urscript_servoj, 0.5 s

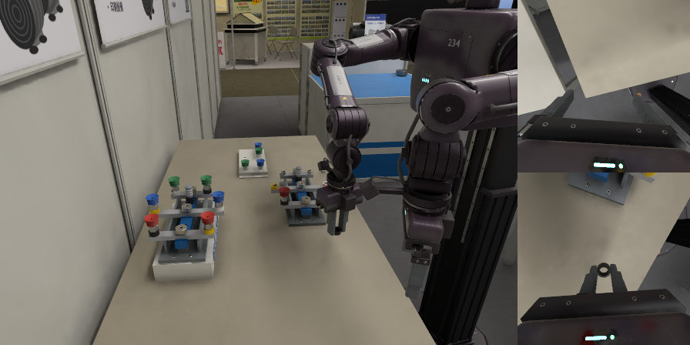R joints 86 -7 -112 74 -68 2 70, 432 93 74, 0 0 -100, -98 -20 0, 23. L joints 124 69 -135 106 -74 8 93, 436 383 190, 0 0 -100, -52 -86 0, 110. Torso joints 813. Base. Camera 798 792 609, -20 -88 -44, -97 23 -2
servoj([1.5000, -0.1229, -1.9544, 1.2894, -1.1848, 0.0283, 1.2296]) # right
rq_move(201) # right
servoj([2.1611, 1.1958, -2.3561, 1.8476, -1.2941, 0.1329, 1.6147]) # left
rq_move(0) # left
set_torso([0.813])
set_base([0.000, 0.000, 0.0000])

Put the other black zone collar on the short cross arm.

servoj([1.6931, 0.2081, -1.9664, 1.7362, -1.1811, 0.0563, 1.1764]) # right
rq_move(254) # right
servoj([2.1580, 1.1947, -2.3575, 1.8464, -1.2900, 0.1315, 1.6148]) # left
set_torso([0.814])
